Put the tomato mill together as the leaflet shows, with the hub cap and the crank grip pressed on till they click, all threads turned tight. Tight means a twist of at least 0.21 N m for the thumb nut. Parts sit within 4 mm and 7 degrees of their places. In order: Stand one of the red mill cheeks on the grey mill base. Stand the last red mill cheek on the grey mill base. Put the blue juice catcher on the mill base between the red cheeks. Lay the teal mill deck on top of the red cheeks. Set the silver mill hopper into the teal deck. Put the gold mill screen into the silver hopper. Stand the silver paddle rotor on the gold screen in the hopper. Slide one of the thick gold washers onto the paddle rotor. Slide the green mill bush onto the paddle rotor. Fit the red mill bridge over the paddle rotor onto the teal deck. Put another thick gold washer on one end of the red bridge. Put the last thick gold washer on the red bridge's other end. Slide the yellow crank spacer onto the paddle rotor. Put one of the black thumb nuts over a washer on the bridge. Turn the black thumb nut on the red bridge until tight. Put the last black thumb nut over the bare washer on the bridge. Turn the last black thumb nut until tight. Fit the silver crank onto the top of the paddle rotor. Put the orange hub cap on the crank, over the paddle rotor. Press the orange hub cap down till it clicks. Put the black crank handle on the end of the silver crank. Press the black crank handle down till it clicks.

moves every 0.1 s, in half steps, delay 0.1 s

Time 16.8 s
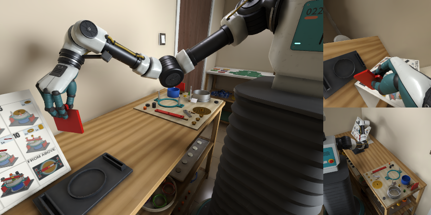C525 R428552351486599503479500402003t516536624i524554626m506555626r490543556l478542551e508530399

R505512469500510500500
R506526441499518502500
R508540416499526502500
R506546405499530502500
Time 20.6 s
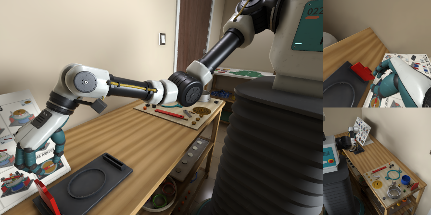C525 R429572327482598507456498410023t515528624i524566626m506566625r490540564l478540558e518539378

R503492608503468503500r500500502l501500501
R502490607502468505500
R502490607502468505500
R502492607502468505500l500499501
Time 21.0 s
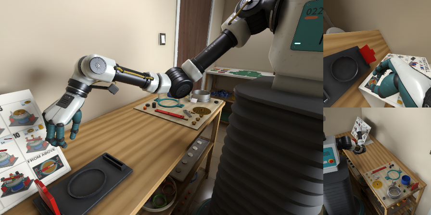C525 R429571350477597504478499402023t515528624i524566626m506566625r490540566l479540559e515539401

R503492604502468505500
R502492590502474505500
R503492569500480504500
R504494537
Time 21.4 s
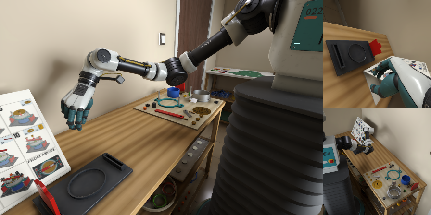C525 R429570369472596500497499400023t515528624i524566626m506566625r490540566l479539560e514532420

R503494512500496500500
R503496499i500499500
hold
B499500499
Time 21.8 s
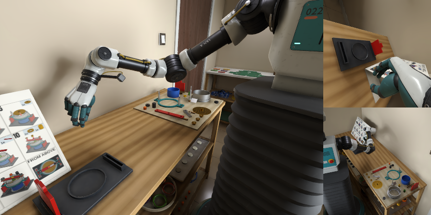C525 R429570370472596500499499400023t515528624i524565626m506566625r490540566l479539560e514531421

B495498490
B487494473
B477491455
B469489442
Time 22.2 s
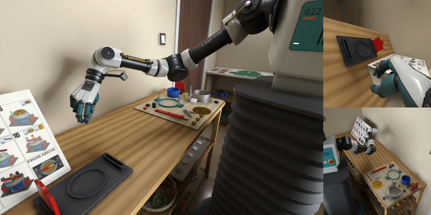C525 R432570386473596502492500400022t515528624i524565626m506566625r490540566l479539560e521531433

B467488438
B468488439
B474490450
B482493465
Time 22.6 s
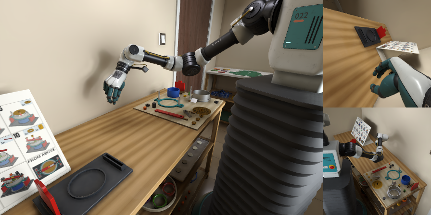C525 R447569429473596506475499403022t515528624i524565626m506566625r490540566l479539560e541531458

B492497483
B495496486
B489491475
B480485456
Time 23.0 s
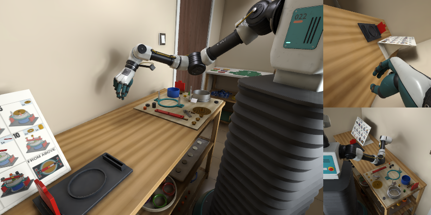C525 R451570440474596508469500405022t515528624i524565626m506566625r490540566l479539560e549531465

B473481442
B470479437
B471480441
B476483451
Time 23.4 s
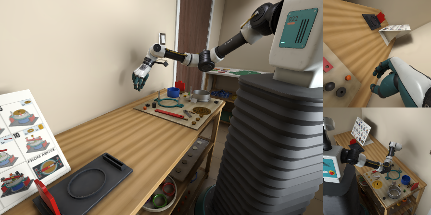C525 R474570483475596512454499411022t515528624i524565626m506566625r490540566l479539560e572531489

B484489467
B494495485
B496495487
B492489475
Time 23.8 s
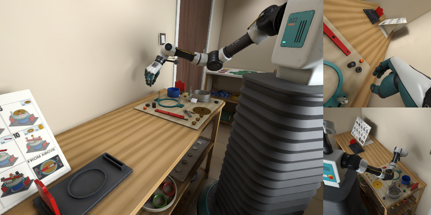C525 R483569495476596514448499415022t515528624i524565626m506566625r490540566l479539560e582531496

B485481457
B480475444
B477473439
B478474441
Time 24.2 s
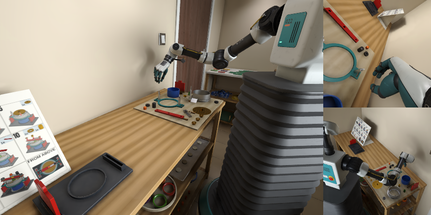C525 R506570528479596517436499423022t515528624i524565626m506566625r490540566l479539560e604531513

B482477449
B487484462
B493492480
hold
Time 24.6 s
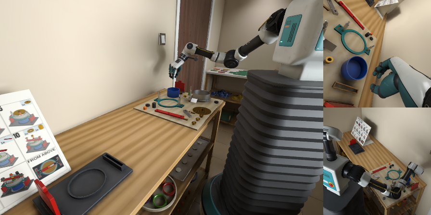C525 R526569549480596519427499431022t515528624i524565626m506566625r490540566l479539560e622531523

hold
hold
hold
hold
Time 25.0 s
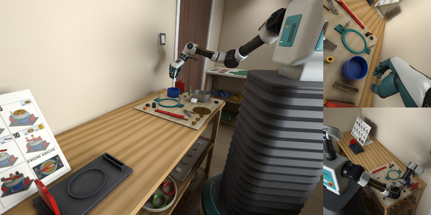C525 R525570547481596520428500431022t515528624i524565626m506566625r490540566l479539560e621531523

hold
hold
hold
R520492515500492500500
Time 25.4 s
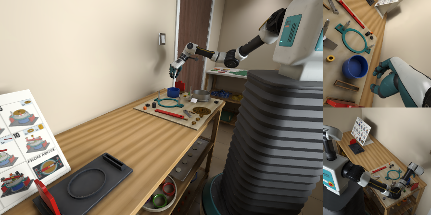C525 R525570548481596519427499431022t515528624i524565626m506566625r490540566l479539560e621531523

R541490535500482500500
R558490553502476501500
R559496554502474501500
R547510542500480500500
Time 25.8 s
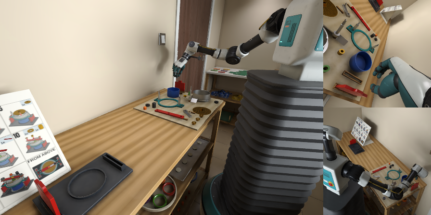C525 R535569558478596517439500421022t515528624i524565626m506566625r490540566l479539560e626524529

R526524520500488500500
R510518507
hold
R502496496501500498500
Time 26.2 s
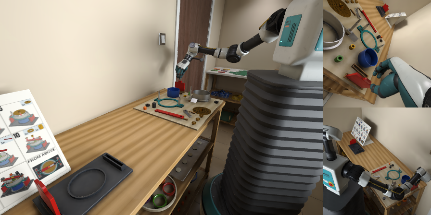C525 R538573561477596516443500418022t515528624i524565626m506566625r490540566l479539560e626523530

hold
hold
R503522499500502500500
R502546501
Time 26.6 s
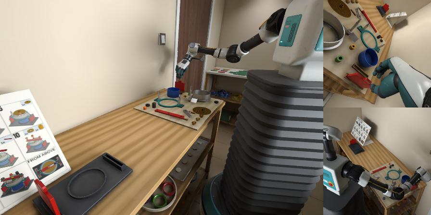C525 R538574561477596516443500418022t515528624i524565626m506566625r490540566l479539560e626524529

R501556498500502500500
R501546498
R502536496
R503526497500500500500t500505500i500493500m500495500
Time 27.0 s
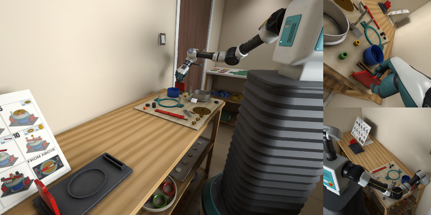C525 R538585561478596516442500418022t515528624i524565626m506566625r490540566l479539560e622528526

R503512497
Rt500505500i500493499m500495500
R501496498t500504500i500493499m500494500
Rt500504500i500494500m500495500
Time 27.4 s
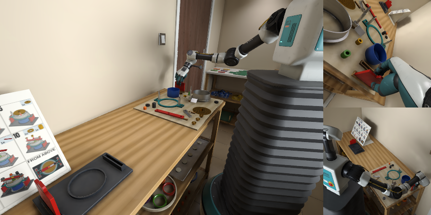C525 R538587561478596516442500418009t515534624i524556625m506560626r490540566l479539560e622528525

Rt500504500i500495500m500494500
Rt499500500i499500500m500494500
Rm500494499
Rt500508497i499495498m500498498l500500499
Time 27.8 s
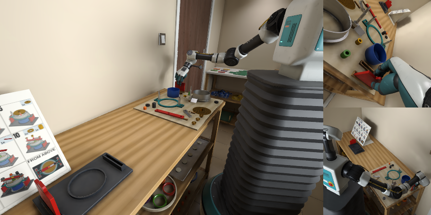C525 R538587561478596516442500418006t515533625i523555626m506553626r490540566l479539560e621528525

Rt501515495i499492497m500498497r500500497l501500498
R502494496t502518494i499491497m499496497l501500497
R502478496m499494497r500500497
R502458496r500500497l501500497
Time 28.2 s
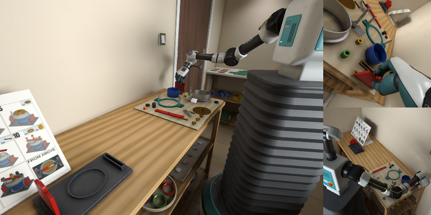C525 R538585561478596516442500419003t515536624i525554626m506554625r490540563l479539557e622528525

R498432490i497491497r500500497
R492416479r500500497l500500498
R479418454500502500500t502515495r500500497l500500498
R465430430500504500500
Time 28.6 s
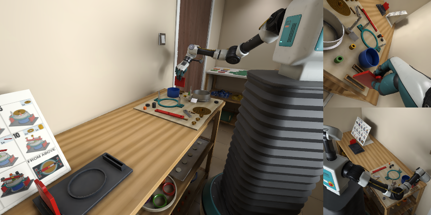C525 R536572557478596516442500419003t515536624i524553626m506555625r490540560l479539554e626525529

R457442418500506500500r500501498l500501498
R452446414
R451454411499504502500
R452462410499504502500i498491496r499501499l500501499
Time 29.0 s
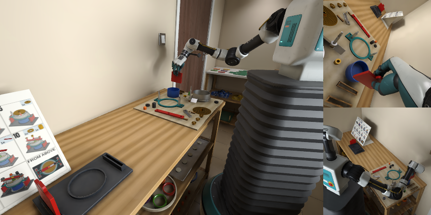C525 R526561540478596517439500421003t515536624i524553626m506555625r491541558l479540552e622529524

R449472406500506500500
R449482406
R448492404500504500500t503515495r500501499l500501499
R450500404500506500500
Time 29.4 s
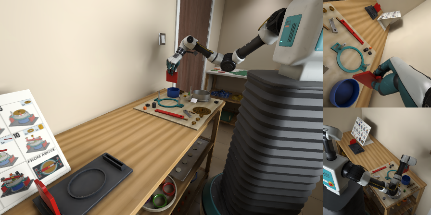C525 R515558520479596517436500423003t515536624i524553626m506555625r490542557l478541551e609538510

R451508407
R451514407500504500500
R451518407499504502500
R451524407499506502500
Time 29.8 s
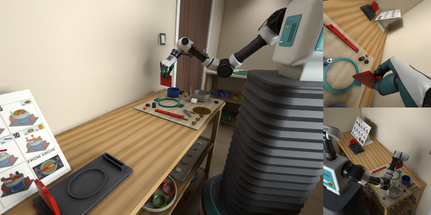C525 R503562499479596517433499425003t515536624i524553626m506555625r490542556l478542551e598543491

R453528408
R455532413500504500500
R462526427502504501500
R472520444502504501500
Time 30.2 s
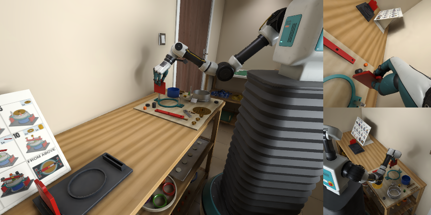C525 R494568484480596518431500427003t515536624i524553626m506555625r490542556l478542551e591543473

R486510468
Rt503515495i497490496m500494497r500501499
hold
hold
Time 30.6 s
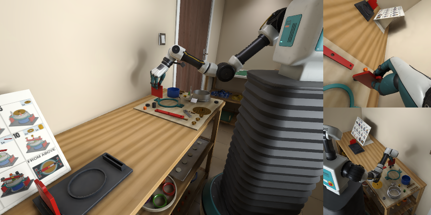C525 R492570480480596519431500428003t515536624i524553626m507555625r490543556l478542551e589543469

hold
hold
B501504502
B503515507
B505531514
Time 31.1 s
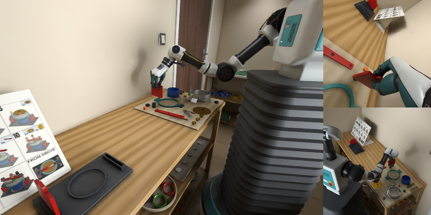C525 R492570479480596518431499428003t515536624i524553626m507555625r490543556l478542551e588543467

B507545520
B508554524
B508555525
B507549523
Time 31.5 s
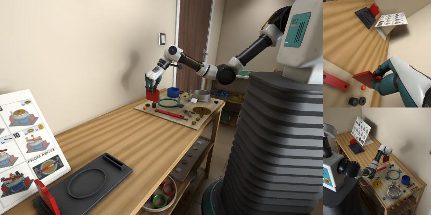C525 R483569450479596518435500424003t515536624i524553626m507555625r490543556l478542551e580543442

B506537517
B503521510
Rt504515495i497489496 B502510505
B504514507
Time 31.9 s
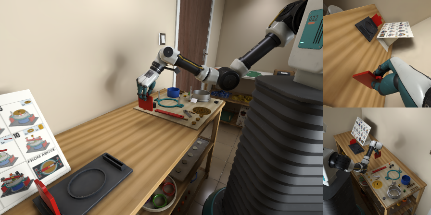C525 R479569430478596517439500421003t515536624i524553626m507555625r490543556l478542551e577543431

B508529512
B512544519
B514553523
B515554523
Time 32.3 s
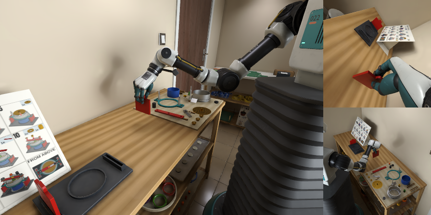C525 R474570413477596515442499419003t516535624i524553626m507555625r490543556l478542551e570543410

B513548520
B510536516
B504518509
hold
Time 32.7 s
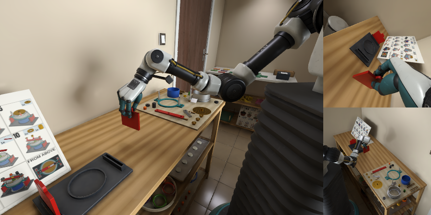C525 R467569382477596515446500416003t516535624i524553626m507555625r490543556l478542551e565543393

hold
hold
hold
hold
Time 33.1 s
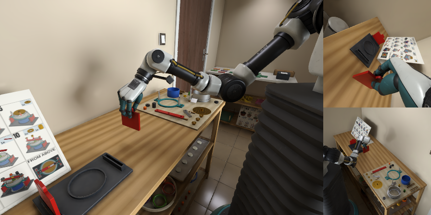C525 R468570385477596514447499416003t516535624i524553626m507555625r490543556l478542551e565543393

hold
hold
hold
hold
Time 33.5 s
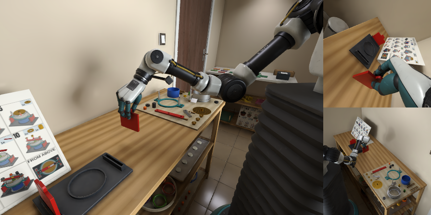C525 R468570384477596514447500415003t516535624i524553626m507555625r490543556l478542551e565543393

hold
R493500466500502500500
R483502434498506499500
R473506406497508501500t505515495i497489495m499495498
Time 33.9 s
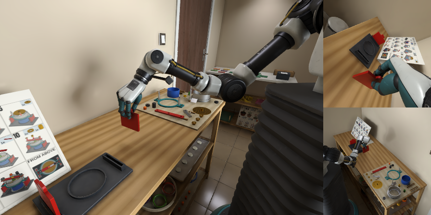C525 R466570380477596514446499416003t516535624i524553626m507555625r490543556l478542551e564542388

R470510398497510501500
R472512399497508501500
R476514409497508501500
R483526434497506501500
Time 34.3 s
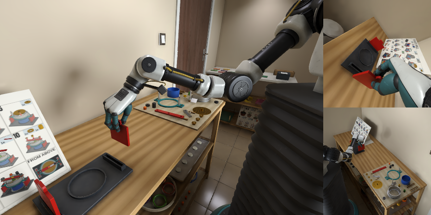C525 R460573360478597514441498420003t516535624i524553626m506554625r490543556l478542551e561535375

R490532458
R496522483499502502500
hold
hold
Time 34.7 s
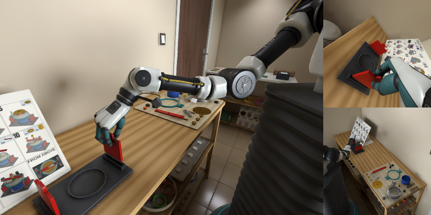C525 R458579353478597513438497421003t516535624i524553626m506554625r490543556l478542551e560533372

hold
R503504499500498500500
R501510498500496500500
R501514498
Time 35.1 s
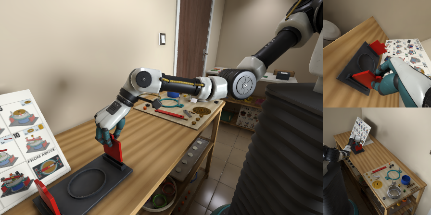C525 R458580353478597513439497421003t516535624i524553626m506554625r490543556l478542551e560533373

R501514498
R503516499
R503514499
R503516499
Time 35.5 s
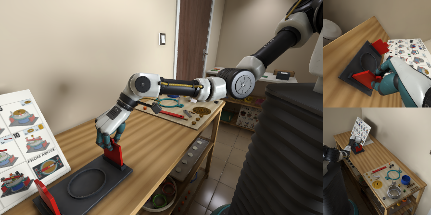C525 R457583353478597513440497420003t516535624i524553626m506554625r490543556l478542551e559533373

R503514499t503515495
R503508499
hold
hold
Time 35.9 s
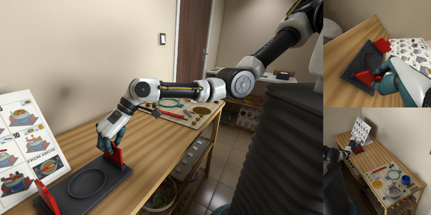C525 R457587353478597513440496420003t516535624i524553626m506554625r490543556l478542551e559533373

hold
Rt502508498i498494498m500498499
R501498498t500499500i500499500m500499500
Rt500498500i500502500m500502500
R503498499t500496500i500504500m500504500
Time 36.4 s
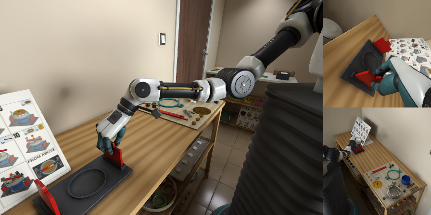C525 R457587353478597513440496420006t515533625i524554626m506555626r490543556l478542551e559533373

Rt500492500i501513500m500511500r500499502l500499501
R503492499i500512500r500498506l501497503
R503466499t500498500i500507500m500506500r500499504l501498505
R504440502r500497504
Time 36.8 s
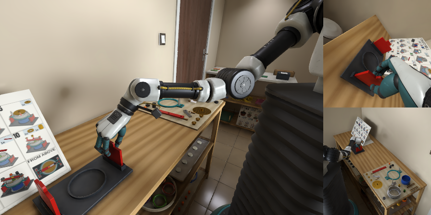C525 R458585353478597513440497420024t515526625i524566626m506565626r490541560l479539554e560533373

R510426522500508500500r500499505l500500502
R521434548499516497500t500496500i500505500m500505500l500500502
R530456578499524497500t500484500i500517500m500517500r500501503
R535474596499530497500t500472500i500527500m500527500l500500502
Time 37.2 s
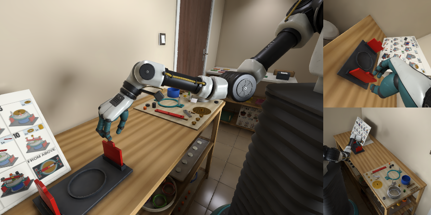C525 R461572362480597514432496427034t515523625i524572626m506572626r490540565l478539557e563538376

R538488604497534497500t500465498i499530499m500534499r500500501
R536490603497534497500i499521499l500500502
R537490601498534495500i500511499m500513499
R538488599497532497500i500505499
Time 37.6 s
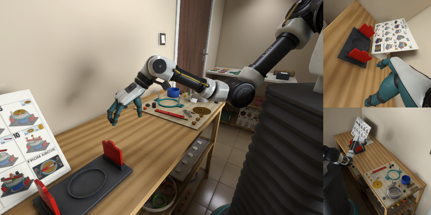C525 R469570384486598516416497445096t515489623i524603625m506605625r490540566l478539559e570546386

R539490602497532497500
R538490604497534497500
R536490603497534497500
R536490603496534498500
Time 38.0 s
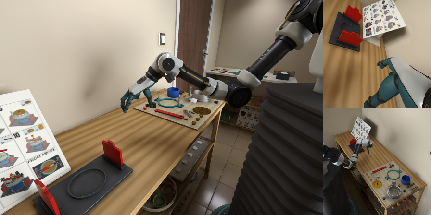C525 R477569406492598516406498467096t515488623i524605624m506606625r490540566l478539559e576551401

R537490601498532499500
R539492602498534499500
R539494602496534498500
R538494604496534498500
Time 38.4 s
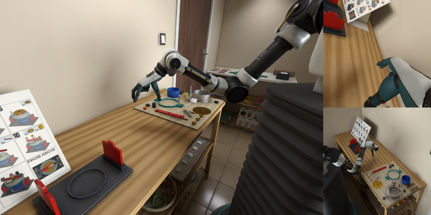C525 R485568427496599515400498491096t515488623i524605624m506606625r490540566l478539559e583551419

R538496604496532498500
R537498601496532498500
R538498604496534500500
R537500601497534501500
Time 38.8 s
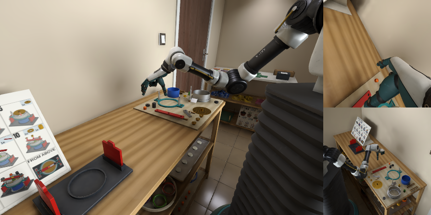C525 R493568452500599511402498518096t515488623i524605624m506606625r490540566l478539559e592546438

R537502601497534501500
R538504604496534500500
R539504602496532500500
R538506604497532501500
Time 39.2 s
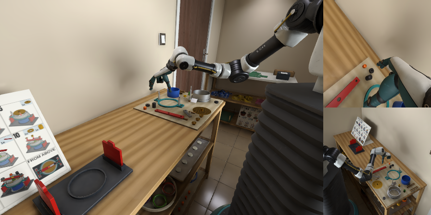C525 R500570471502600508408499538096t515488623i524605624m506606625r490540566l478539559e602535455

R537508601497534501500
R537508601497534501500
R538508604497534503500
R539508602497532503500
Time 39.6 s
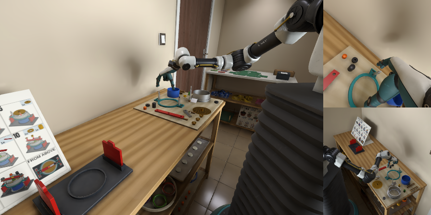C525 R509573495503600504421499562096t515488623i524605624m506606625r490540566l478539559e608523466

R539508602497532503500
R539508602497534501500
R537508601499534502500
R538510599498532504500
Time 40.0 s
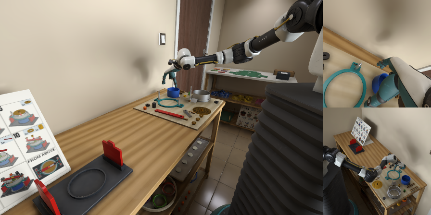C525 R517575517502600502438500579096t515488623i524605624m506606625r490540566l478539559e608517469

R538512595498532504500
R534516587499530502500
R524526560499520502500
R514534532500510500500
